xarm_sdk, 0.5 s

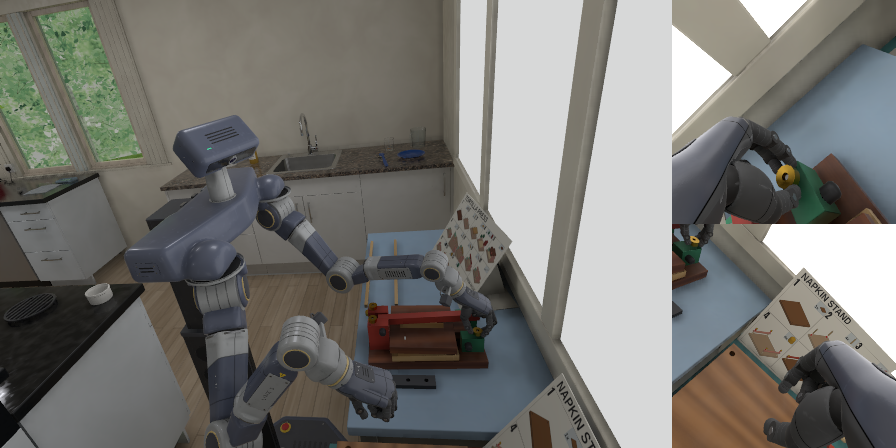R 414 -359 242, 0 0 -100, 99 17 0, 18, tips 15 24 125, 16 69 125, 7 44 74, -10 40 66, -22 39 59. L 674 21 97, 0 0 -100, -100 10 0, 18, tips 16 -33 124, 24 -65 126, 6 -67 124, -9 -40 62, -21 -40 56. Base. Camera 487 -846 887, -18 88 -43, 98 13 -13
right.set_servo_cartesian([413.9, -358.8, 242.1, -179.9, 0.1, 99.9])
right.set_gripper_position(158)
right.move_thumb(15.0, 23.6, 124.8)
right.move_index(15.6, 69.1, 125.4)
right.move_middle(6.6, 43.7, 73.8)
right.move_ring(-9.9, 40.0, 65.7)
right.move_little(-21.6, 39.1, 59.0)
left.set_servo_cartesian([673.9, 21.2, 96.8, 179.9, 0.0, -95.6])
left.set_gripper_position(157)
left.move_thumb(15.9, -33.3, 123.8)
left.move_index(24.4, -64.9, 125.9)
left.move_middle(5.8, -67.3, 124.4)
left.move_ring(-9.4, -39.8, 61.6)
left.move_little(-20.8, -40.0, 55.6)
base.move(0.0, 0.0, 0.0)

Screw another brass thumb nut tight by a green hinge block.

right.set_servo_cartesian([414.1, -359.0, 242.1, -180.0, 0.2, 99.9])
right.set_gripper_position(157)
right.move_thumb(15.2, 22.8, 124.8)
right.move_index(15.5, 69.0, 125.4)
right.move_middle(6.5, 43.9, 73.9)
right.move_ring(-9.9, 39.9, 65.7)
right.move_little(-21.4, 39.1, 59.0)
left.set_servo_cartesian([674.9, 22.8, 98.1, 180.5, 0.0, -147.4])
left.set_gripper_position(180)
left.move_thumb(15.9, -31.4, 124.0)
left.move_index(25.0, -66.6, 126.0)
left.move_middle(5.7, -69.0, 124.5)
left.move_ring(-9.4, -39.8, 61.5)
left.move_little(-20.8, -40.2, 55.6)
